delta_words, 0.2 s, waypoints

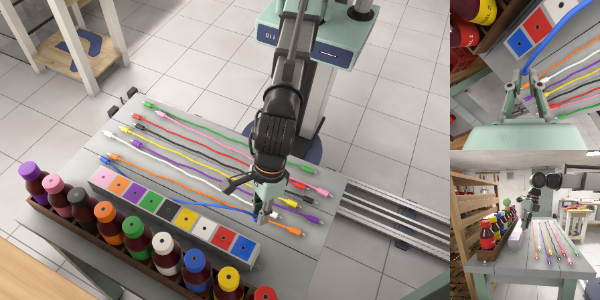R 77 730 360, -7 96 -26, -42 21 88, 15. Base. Camera 1666, -1 80 60, 100 1 0

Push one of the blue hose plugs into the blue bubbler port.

R left 7 up 1 near 18 tipnear 3 ccw 9 tipleft 16 close 15 B500500500
